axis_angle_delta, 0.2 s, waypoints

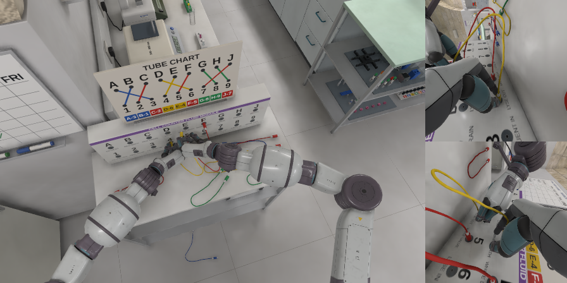R 939 5 1024, 89 3 -46, -2 100 4, 9, tips 21 39 153, 23 81 155, 8 55 95. L 952 85 949, 86 -3 -50, 0 100 -6, 0, tips 16 -47 152, 24 -72 155, 9 -56 78. Base. Camera 427 47 2002, 42 -13 -90, -29 -96 0

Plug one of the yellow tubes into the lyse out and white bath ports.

right position: -0.5 0.4 1.6; rotation: 0.07 -1.00 -0.01 7.3; gripper: 0.8; thumb: 0.0 0.0 0.0; index: 0.0 -0.1 0.0; middle: 0.0 -0.1 0.1
left position: 0.1 0.1 0.0; rotation: 0.41 -0.60 0.68 0.3; gripper: 0.1; thumb: 0.2 -1.0 -0.3; index: 0.2 1.3 -0.4; middle: 0.0 0.0 0.0
base: 0.0 0.0 0.0
